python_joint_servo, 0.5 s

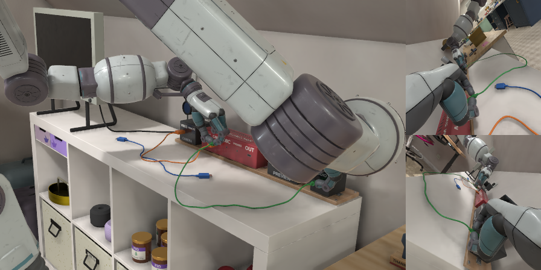R joints 32 47 -30 79 103 -57 -93, 656 -330 44, 27 20 -94, 16 95 25, 0, tips 25 44 134, 27 70 135, 9 56 79. L joints 42 23 -39 83 80 -68 -76, 651 -3 75, 14 -25 -96, 14 96 -23, 0, tips 24 -43 133, 27 -69 135, 9 -55 83. Torso joints 545. Camera -396 -849 493, 73 63 -28, 66 -75 3
right.servo_j([0.560, 0.816, -0.521, 1.376, 1.796, -0.988, -1.623])
right.gripper.move(0.000)
right.move_thumb(0.025, 0.044, 0.134)
right.move_index(0.027, 0.070, 0.135)
right.move_middle(0.009, 0.056, 0.079)
left.servo_j([0.735, 0.402, -0.681, 1.453, 1.388, -1.178, -1.331])
left.gripper.move(0.000)
left.move_thumb(0.024, -0.043, 0.133)
left.move_index(0.027, -0.069, 0.135)
left.move_middle(0.009, -0.055, 0.083)
torso.move(0.545)

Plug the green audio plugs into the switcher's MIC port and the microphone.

right.servo_j([0.563, 0.816, -0.523, 1.375, 1.795, -0.989, -1.619])
right.gripper.move(0.001)
right.move_thumb(0.026, 0.057, 0.127)
right.move_index(0.029, 0.060, 0.129)
left.servo_j([0.758, 0.364, -0.656, 1.368, 1.449, -1.185, -1.398])
left.move_thumb(0.025, -0.047, 0.131)
left.move_index(0.028, -0.066, 0.134)
left.move_middle(0.009, -0.055, 0.082)
